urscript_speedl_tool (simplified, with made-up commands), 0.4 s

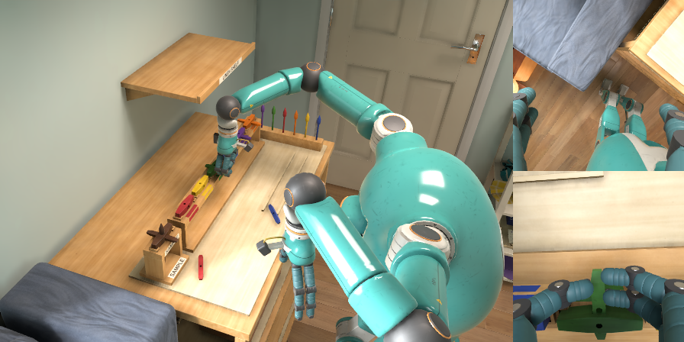R -52 933 1286, 0 100 4, -34 4 -94, 7, tips 0 -14 129, 12 10 130, -12 11 130. L 109 771 683, 0 100 0, -23 0 97, 126, tips 0 75 145, 12 -74 147, -12 -74 147. Base. Camera 1063, 3 59 81, 100 -4 0

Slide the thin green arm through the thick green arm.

right: speedl(in_tool([-0.031, 0.001, 0.000, 0.00, 0.00, 0.00]), a=5)
right: rq_move(255)
right: set_thumb([0.000, 0.000, 0.000])
right: set_index([0.000, 0.000, 0.000])
right: set_middle([0.000, 0.000, 0.000])
left: speedl(in_tool([0.000, 0.000, 0.000, 0.00, 0.00, 0.00]), a=5)
left: rq_move(0)
left: set_thumb([0.000, 0.000, 0.000])
left: set_index([0.000, 0.000, 0.000])
left: set_middle([0.000, 0.000, 0.000])
set_base([0.000, 0.000, 0.000])
